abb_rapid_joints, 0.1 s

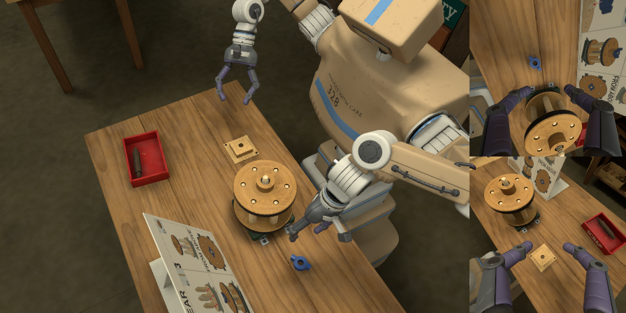R joints 151 50 -113 132 -48 16 -134, 385 -160 243, 43 48 -77, 75 -67 0, 50, tips 0 -33 146, 0 33 146. L joints 144 39 -116 116 -72 24 -18, 408 262 181, 25 -6 -97, 97 -5 26, 54, tips 0 36 146, 0 -35 146. Torso joints 384. Base. Camera 719 543 1044, -25 -53 -81, -89 45 -2
T_ROB_R: MoveAbsJ [150.8,50.2,-113.0,131.5,-48.3,16.1,-134.2], vmax, fine, tool0;
T_ROB_R: g_MoveTo 49.9;
T_ROB_R: Set_thumb [0.0,-33.2,145.8];
T_ROB_R: Set_index [0.0,33.2,146.5];
T_ROB_L: MoveAbsJ [143.6,38.9,-116.4,115.8,-72.1,23.7,-17.8], vmax, fine, tool0;
T_ROB_L: g_MoveTo 54.1;
T_ROB_L: Set_thumb [0.0,35.6,146.0];
T_ROB_L: Set_index [0.0,-35.1,146.4];
Set_torso [383.7];
Set_base [0.0,0.0,0.0];

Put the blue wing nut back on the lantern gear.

T_ROB_R: g_MoveTo 50.0;
T_ROB_R: Set_index [0.0,33.3,146.4];
T_ROB_L: MoveAbsJ [140.3,36.0,-120.4,114.9,-69.9,22.0,0.5], vmax, fine, tool0;
T_ROB_L: g_MoveTo 54.6;
T_ROB_L: Set_thumb [0.0,36.0,145.9];
T_ROB_L: Set_index [0.0,-35.3,146.3];
